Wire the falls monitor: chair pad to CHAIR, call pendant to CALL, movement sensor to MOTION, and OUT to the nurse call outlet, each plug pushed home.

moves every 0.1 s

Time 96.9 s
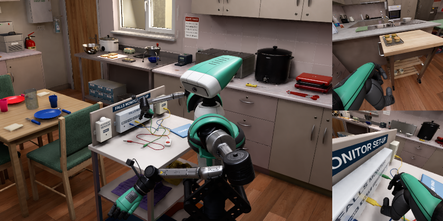C522 R457727775464591523553499585013t517528607i518567608m506543574r490541564l479539559e543664736 L453711501456586526552501586013t517473607i517433608m507456574r490459566l479461560e564647482

R477501449499491500500r500499501
R478505450500491500500r500499501
R479512452500491500500r500499501e484515494
R480519454499491500500
R482525458499491500500
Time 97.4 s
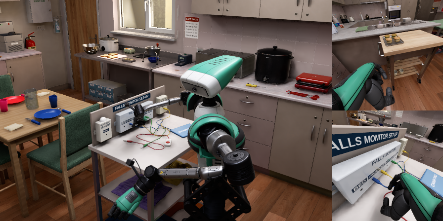C522 R446731749461591517539500592013t517528607i518567608m506544574r490540566l479539559e536672733 L453711501456586526552501586013t517473607i517433608m507456574r490459566l479461560e564647482

R485531462500490500500
R488531469500491500500
R491527476500493500500
R494521484500495500500
R497515490500496500500
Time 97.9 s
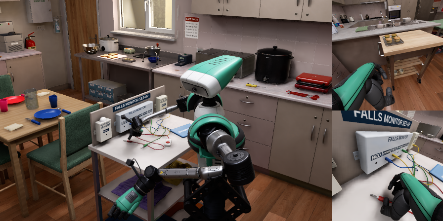C522 R440745733460591511526499597013t517528607i518567608m506544574r490540566l479539559e531681729 L453711501456586526552500586013t517473607i517433608m507456574r490459566l479461560e564647482

R499508494
R499504497
hold
hold
hold
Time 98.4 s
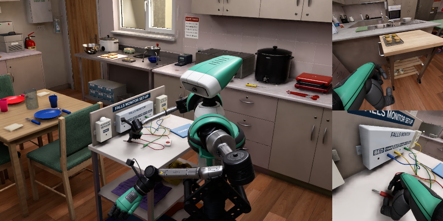C522 R440748732460591511524499597013t517528607i518567608m506544574r490540566l479539559e530682728 L453711501456586526552500586013t517473607i517433608m507456574r490459566l479461560e564647482

R500504501499498501500
R500508502499497501500
R501510502
R500509501
R500509500
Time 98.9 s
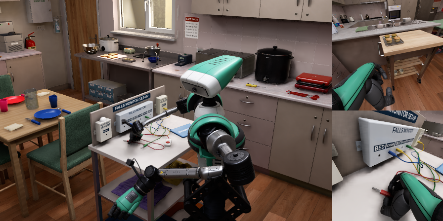C522 R440751732459591509522501598013t517528607i518567608m506544574r490540566l479539559e531683728 L453711501456586526552501586013t517473607i517433608m507456574r490459566l479461560e564647482

R500508500t500503500i500497500
R501506500t500505500i500495500
R501504500
Ri501495500
Ri501495500
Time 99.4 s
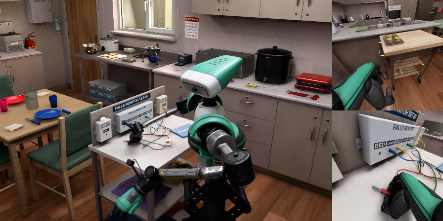C522 R439753732458590509522501598006t518532606i518561607m506544574r490540566l479539559e530684728 L453711501456586526552500586013t517473607i517433608m507456574r490459566l479461560e564647482

Rt499502500
Rt499503500i500496500
Rt500501499i500498499
Rt500508496i501492496m500500498r500500498l500501498
Rt501514493i502487492m500500497r500500497l501500497
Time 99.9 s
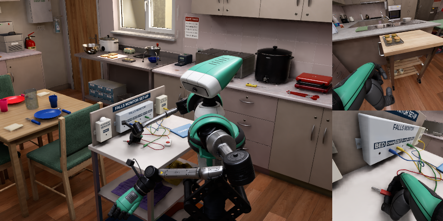C522 R439754732458590509522501598002t518534605i519557606m507544573r490540565l479539558e531684728 L453711501456586526552500586013t517473607i517433608m507456574r490459566l479461560e564647482

Rt501516492i503486492m500500497r500500497l501500497
Rt502516492i501485491m500500497r500500497l501500498
R501497501t502516492m500500497r500500497l500500498
R501491502i502485492m500500497r500500497l500500498
R503482505500501500500t502514493i503486493m500500497r500500497l500500498
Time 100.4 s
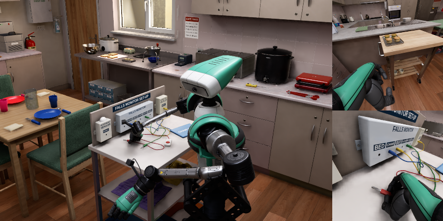C522 R440751733459591509522501598001t518535605i519557607m507544568r491540560l479539554e531683728 L453711501456586526552500586013t517473607i517433608m507456574r490459566l479461560e564647482

R506475509500502500500t501510495i502490495m500500497r500500497l500501498
R511469516500504500500t500506497i501493497m500500497l500501498
R515466521500505500500m500500497r500501498l500501498
R519469526500506500500t501507496i502492495
R522473531500507500500t501507497i502492496m500501498l500501499
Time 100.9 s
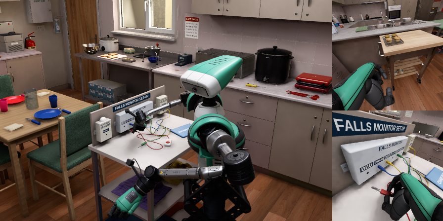C522 R447736743459590512530500595001t518534606i519557608m507544564r491541557l479541551e537673733 L453711501456586526552500586013t517473607i517433608m507456574r490459566l479461560e564647482

R525480535500507500500r499501499
R527487537500507499500l500501499
R528493539500508499500r499501499
R529496541500508500500
R530499542500507500500
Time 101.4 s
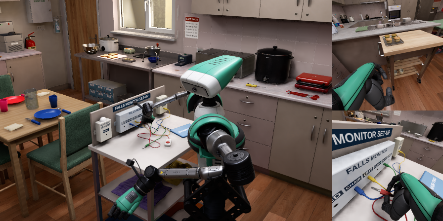C522 R461731763461591518542501591002t518534606i520557608m507545563r490542556l478542551e547660737 L453711501456586526552500586013t517473607i517433608m507456574r490459566l479461560e564647482

R531501542500507500500r500502500
R531502542500507499500
R531502542500508499500
R530501542501508500500
R529502541501507500500
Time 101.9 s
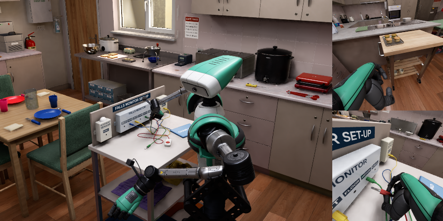C522 R477732786464591523554500584002t518534606i520557608m507545563r490543556l478542550e554651737 L453711501456586526552500586013t517473607i517433608m507456574r490459566l479461560e564647482

R525504539500507500500
R518507536500507499500t501508496i501492495
R510509529500506499500t501507497
R504509521500505500500t501509496i501491495
R501507513501504500500t501511494i501490494
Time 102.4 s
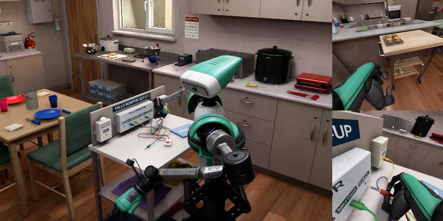C522 R483736801467591526563500578002t518534606i520557608m507545563r490543556l478542550e552653738 L453711501456586526552501586013t517473607i517433608m507456574r490459566l479461560e564647482

R499505508501503500500t501507496i500493496r500500499
R499502504
R500501502
R500500501
hold
hold
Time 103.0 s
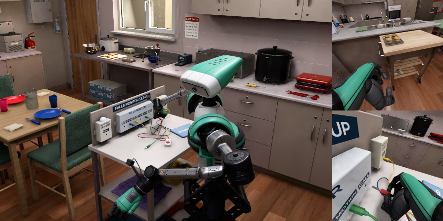C522 R483737803468591527564500577002t519534606i519557607m507545563r490543555l478542550e551656738 L453711501456586526552501586013t517473607i517433608m507456574r490459566l479461560e564647482

R498499501
R496499502
R495500502499499500500
R495500502
R495499502500499499500
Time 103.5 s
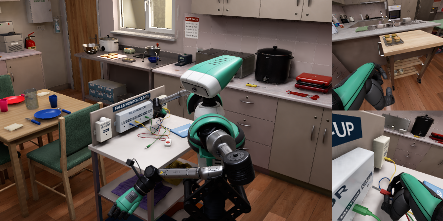C522 R481738804468591526563500577002t519534606i519557607m507545563r490543555l478542550e550658737 L453711501456586526552501586013t517473607i517433608m507456574r490459566l479461560e564647482

R495499502500499499500
R495500502
R496500504
R496499504
R496499503
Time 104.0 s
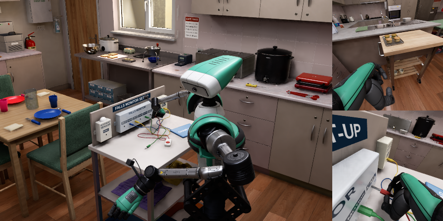C522 R479737805468591526563500578002t519534606i519557607m507545563r490543555l478542550e548660737 L453711501456586526552501586013t517473607i517433608m507456574r490459566l479461560e564647482

R497500502
hold
hold
R500499500
hold
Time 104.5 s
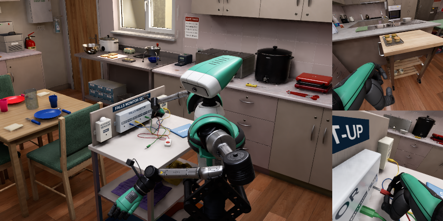C522 R478737806468591526563500578002t519534606i519557607m507545563r490543555l478542550e547661737 L453711501456586526552501586013t517473607i517433608m507456574r490459566l479461560e564647482

hold
R500499501
R499498502500501500500
R498498503500502500500
R497499503
